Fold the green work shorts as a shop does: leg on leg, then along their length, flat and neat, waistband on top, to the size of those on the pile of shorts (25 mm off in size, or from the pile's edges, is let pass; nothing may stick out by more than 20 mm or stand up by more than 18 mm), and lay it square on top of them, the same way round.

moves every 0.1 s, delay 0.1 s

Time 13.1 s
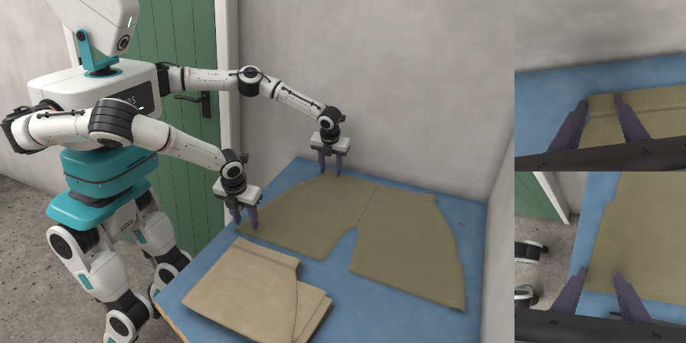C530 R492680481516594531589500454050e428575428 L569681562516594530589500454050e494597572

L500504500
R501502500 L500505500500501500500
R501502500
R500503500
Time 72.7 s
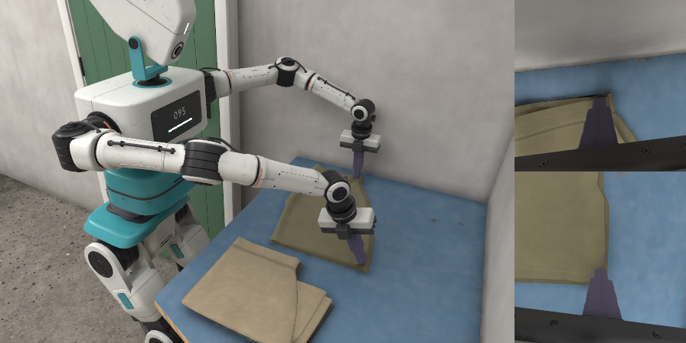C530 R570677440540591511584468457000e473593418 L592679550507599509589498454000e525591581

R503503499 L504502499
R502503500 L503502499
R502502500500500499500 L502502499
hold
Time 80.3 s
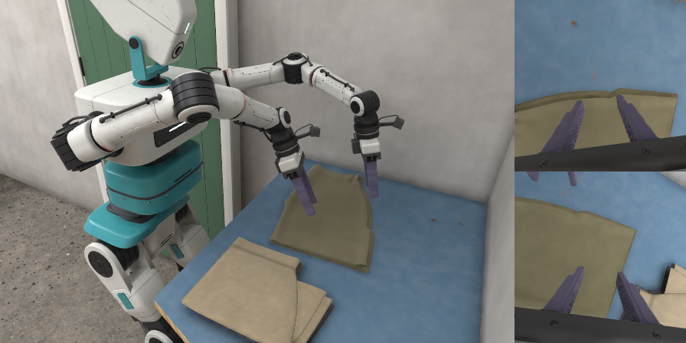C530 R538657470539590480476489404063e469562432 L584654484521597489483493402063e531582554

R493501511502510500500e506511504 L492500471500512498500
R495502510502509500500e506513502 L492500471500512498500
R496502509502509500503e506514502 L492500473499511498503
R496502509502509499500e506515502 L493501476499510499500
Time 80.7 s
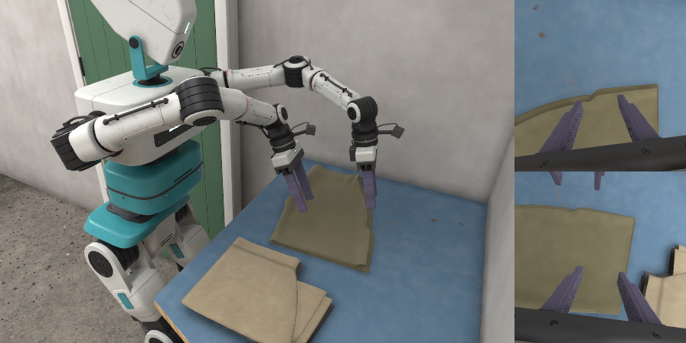C530 R535657474537590477463492408063e471566433 L581654473521597486467493406063e531582548

R497502508502509499500e506517501 L493501478500509499500
R499501505e506521496 L496501486500506499500
Re506526490 L499500496
R501500500500500500500e505527489
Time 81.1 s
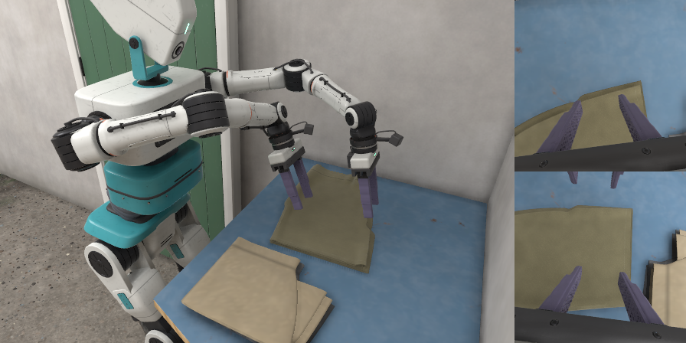C530 R534658478535591476452495412066e473574433 L579654464521596483455494411066e531583542

Re504529490
Re503529492
R499501501500502500500e502522497 L498500494500502500500
R498502504501506499503 L495500485500506499503
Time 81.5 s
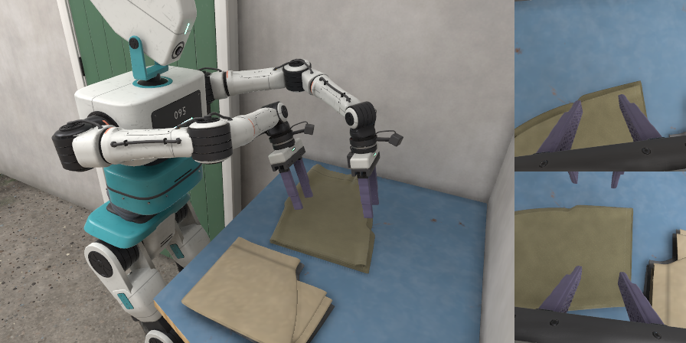C530 R534658478534591476452495413066e476589428 L579654463521596483455494411066e531583542

R498502507501507499500 L494501480500509499500
R498502506501507500500 L494501481500509499500
R499501506502507500500 L494501482500508498500
R499501505502507499500 L494501483500507498500
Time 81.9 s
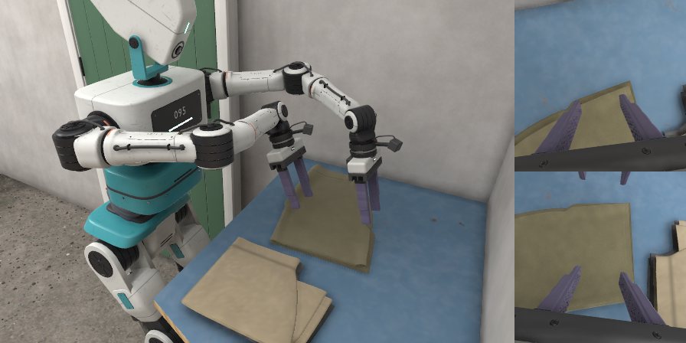C530 R533659480532591474442497418069e476590432 L576655455520596480444495418069e530584536

R499501505501505499500 L494500485500507499500
R499501504501504500500 L495500486500507499500
L497501490
R500500501500501500500 L499501495499502500500
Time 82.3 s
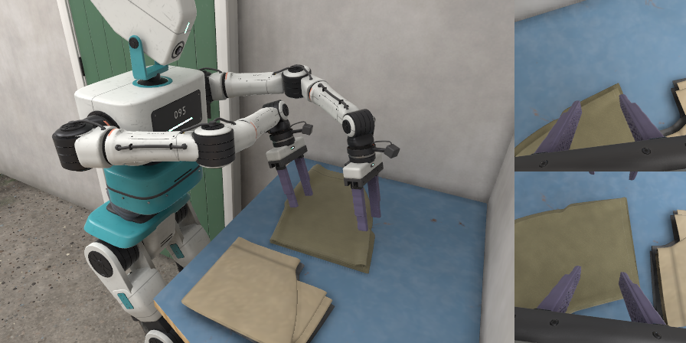C530 R533659482530592473436499423069e477590434 L574655449519596479435496424069e530585531

R500500500
L501499501500500500500
hold
hold
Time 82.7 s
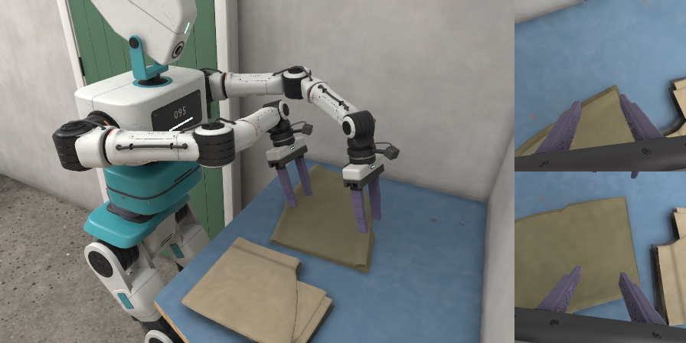C530 R533659482530591473436499423069e477590434 L574655448519596478435496424069e530585531

B500500506
B500500520
R500500501 L500500502 B500500538
R500500502 B500500551
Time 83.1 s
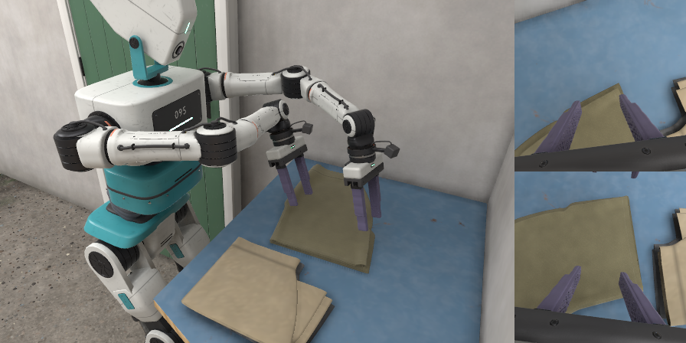C530 R533659487531591475439499421069e481590438 L576655454520596479438496422069e528585538

L501500502 B500500556
R500500501 B500500552
B500500541
R500500499 B500500524
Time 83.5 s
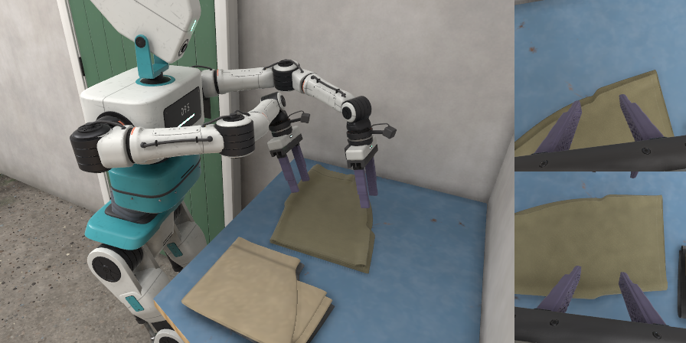C530 R534659507535591480453499412069e490590449 L581655482523596482451495413069e521585556

L499500498
R501500498 L499500497
hold
hold
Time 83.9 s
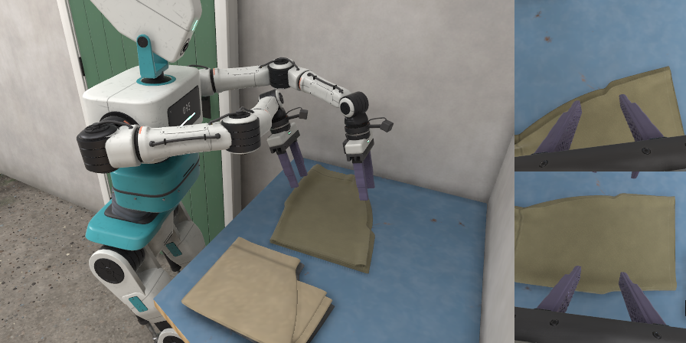C530 R534659509536591481455499411069e490590450 L581655485524596483454496412069e520585556

hold
R500503500 L500503500
R500506500 L500507500
R500508500 L500511501
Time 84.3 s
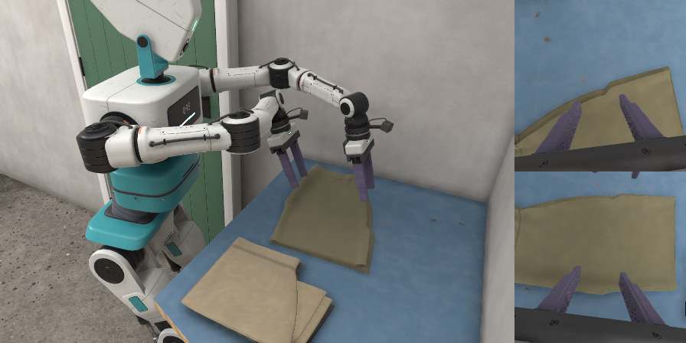C530 R534660509536591481455499411069e490591450 L581656485524596483454496412069e520586556

R500509500 L500512501501499499500
R499510501 L500513501
R499511501 L500514500
R500512500501499500500 L501515501501499500500
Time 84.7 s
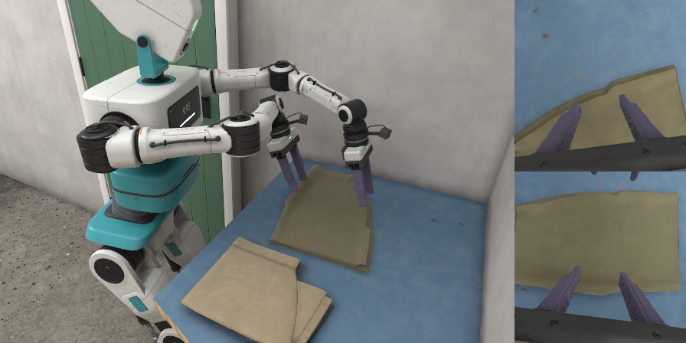C530 R534664509536591481455499411069e490593450 L581661486525596484454497411069e520589556

R500513500 L500516501
R500513500 L500516501
R500512501 L500516501501500499500
R500512501500500499500 L501515501501499499500
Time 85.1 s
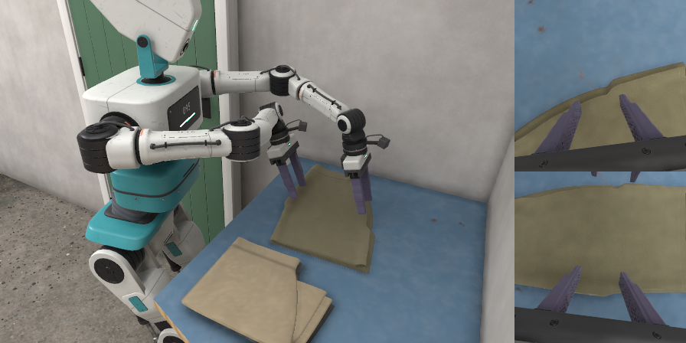C530 R534670509536592482456499410069e490596450 L582668486525596485455498411069e520593555

R500512500 L500514500
R499511500 L500513501501499499500
R499510500500499500500e500511499 L500512501e501501497
R500508500e499514497 L500510500
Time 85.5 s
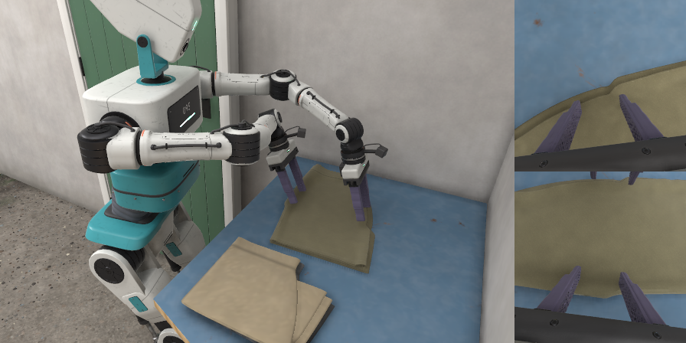C530 R534675510537591482456500410069e490600450 L582675486526596487456500410069e520595554

R500506500e499512498 L501507500
L500505501
R500501500
hold
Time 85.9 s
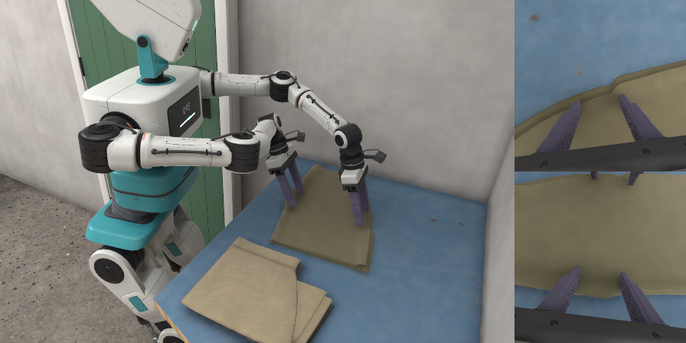C530 R533677510537591482457500410069e490603450 L582678487526596487456500410069e520595554

hold
L500501500
L500503500
L500504500
L500504500
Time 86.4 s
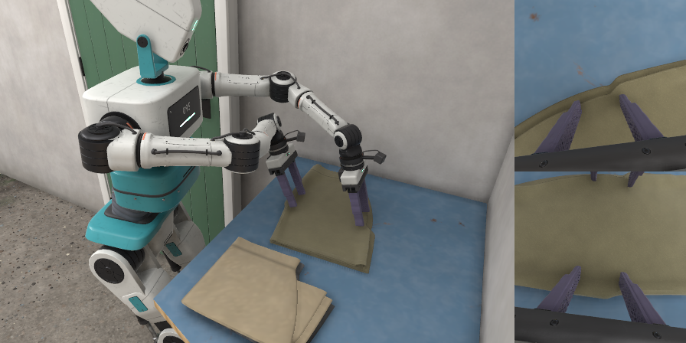C530 R534677510537591482457500410069e490603450 L582679487526596487456500410069e520596554

L500504500
L500504500
L500504500
L500504500
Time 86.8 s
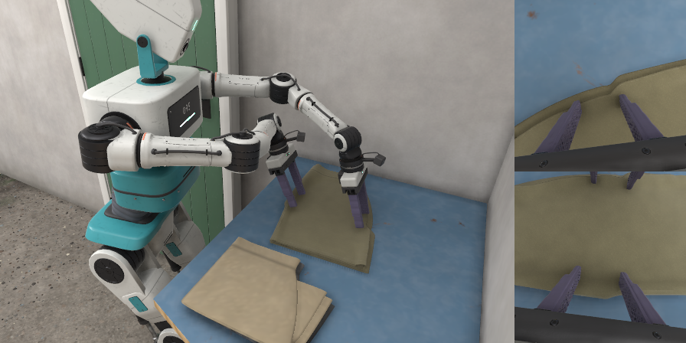C530 R534677510537591482457500410069e490603450 L582680487526596487456500410069e520597554

L500504500
L500504500
L500505500
hold
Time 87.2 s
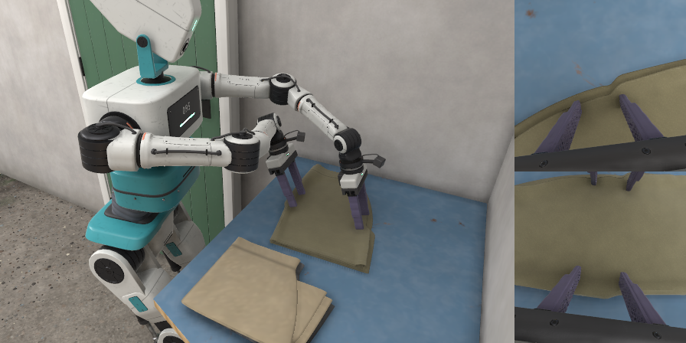C530 R533677510537591482457500410069e490603450 L582681487527595487456500410069e520598554

L499505500
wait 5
R501501500
R501503500
R500504500
R500504500
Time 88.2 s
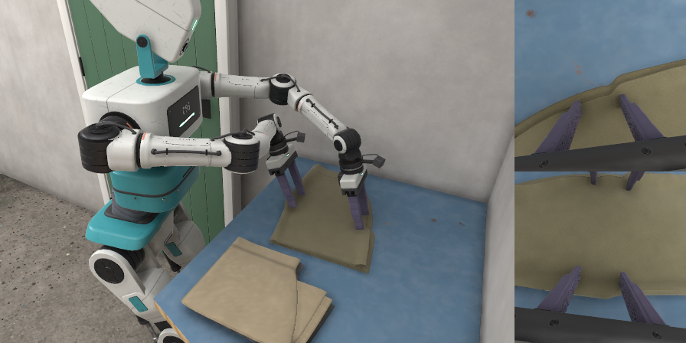C530 R534678510537591482457500410069e490604450 L582681487527595487456500410069e520598554

R500505500
R501505500
R501504500
R500504500
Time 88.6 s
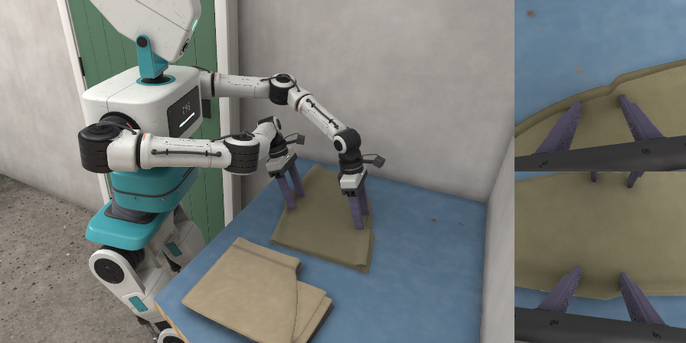C530 R534680510537591482457500410069e490605450 L582681487527595487456500410069e520598554

R500504500
R500504500
R500504500
R500504500e499506499
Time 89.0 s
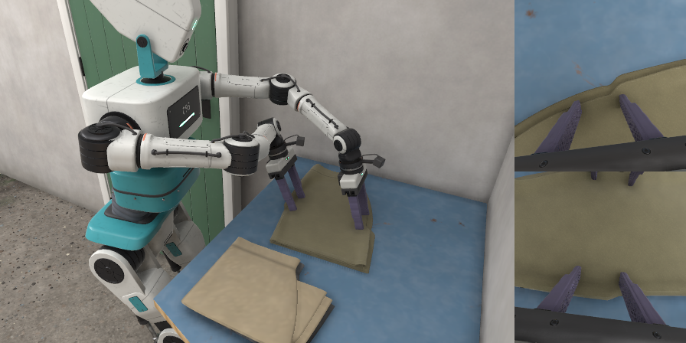C530 R534681510537591482457500410069e490605450 L582681487527595487456500410069e520598554

hold
R500504500
hold
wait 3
R500504500500500501495 L500505500500500501495
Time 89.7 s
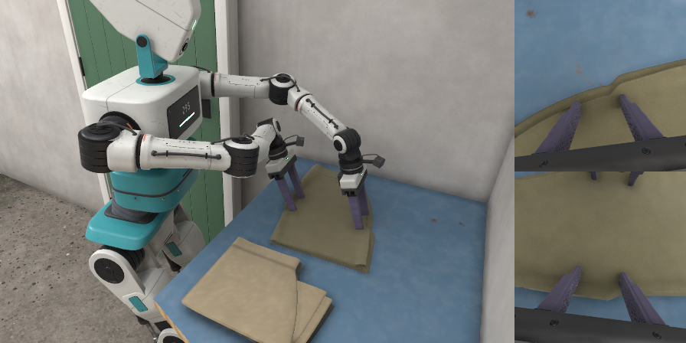C530 R534681510537591482457500410069e490606450 L582681487527595487456500410069e520598554

hold
hold
hold
hold
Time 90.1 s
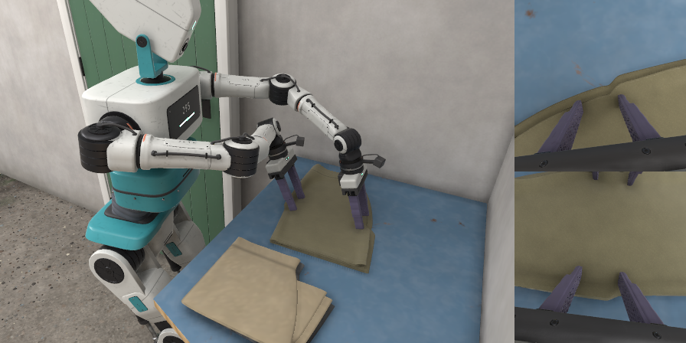C530 R534681510537591482457500410064e490606450 L582681486527596487456500410065e520598553

hold
R500504500500500501495 L500505500500500500495
hold
L500505501500500501497
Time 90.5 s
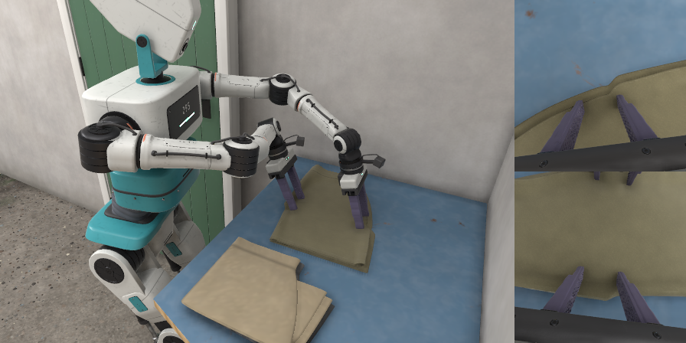C530 R534681510537591482457500410059e490606450 L582681486527595487456500410060e520598553

hold
hold
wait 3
L499505501501499500503
hold
